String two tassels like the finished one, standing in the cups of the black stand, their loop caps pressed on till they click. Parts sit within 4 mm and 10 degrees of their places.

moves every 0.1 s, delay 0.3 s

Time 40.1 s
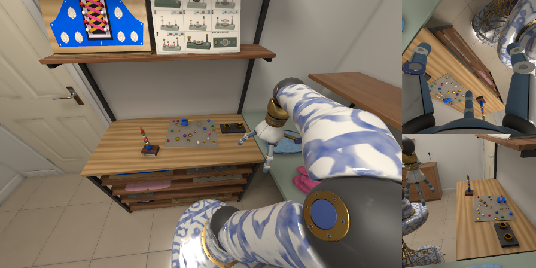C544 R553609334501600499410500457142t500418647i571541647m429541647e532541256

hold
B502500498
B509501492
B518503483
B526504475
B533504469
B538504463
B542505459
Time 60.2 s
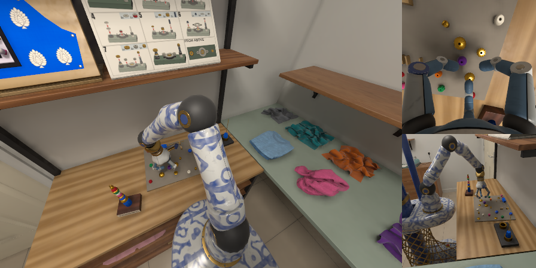C544 R444669352511599506492507401042t500471633i525514633m475514632e493555320

R495504497498502503500
hold
hold
hold
R500505500
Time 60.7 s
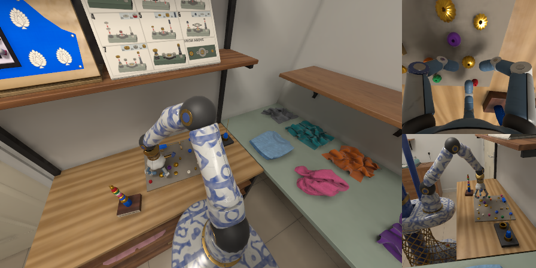C544 R438673348501600500485500401042t500471633i525514633m475514632e494557323

R500511500
R500514500
R500514500t500504500i497499500m502499500
R501513500t500506500i495498500m504498500
R501512500m504498500
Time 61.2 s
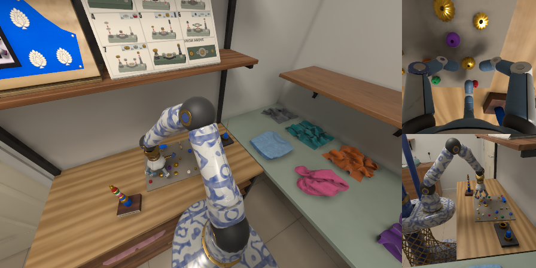C544 R438677349501600500485500401042t500471633i525514633m475514632e492559325

R500507500t500504500i496497500m504498500
Ri496497500m504498500
Rt500502500i496497500m504498500
Rt500503500i495497500m504498500
Rt500503500i495497500m504498500
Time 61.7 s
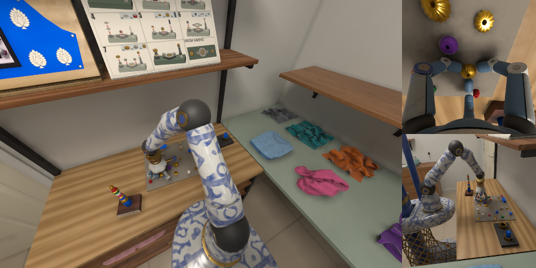C544 R438682349501600500485500401029t500478633i519511633m480512632e490561327

Rt500499499i499499499m501500499
R500499500t500501498i496498497m503498498
R500493500t500502498i495497496m505497497
R501485501t500503498i495498497
R506476504500503500500
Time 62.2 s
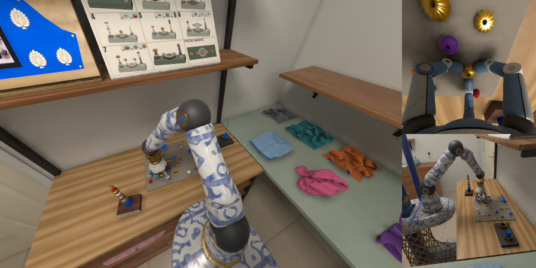C544 R438681349501600500485500401025t500478632i517509633m482510633e490561326

R512469509500506500500t500502499i497499498m503498498
R524471518500511500500
R533477525500515500500
R538480529500517500500i496498498m504498498
R539480529500518500500i497499498m503498498
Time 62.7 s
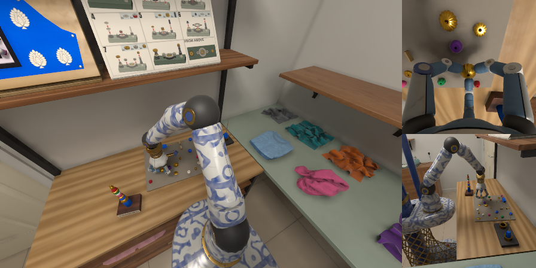C544 R444669353500600500476500403025t500478632i517509633m482510633e498554321

R538481529500518500500
R538482529500518499500
R538481529500518499500
R538481529500518500500
R539481529500518500500
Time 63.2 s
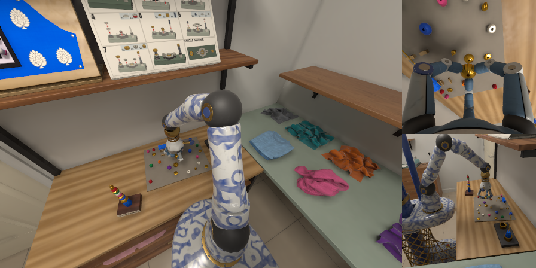C544 R467657371500600500442500419025t500478632i517509633m482510632e509550318

R538481529500518500500
R538481528500518499500
R538482529500517499500
R538482529500517500500
R538481529500518500500i496498498
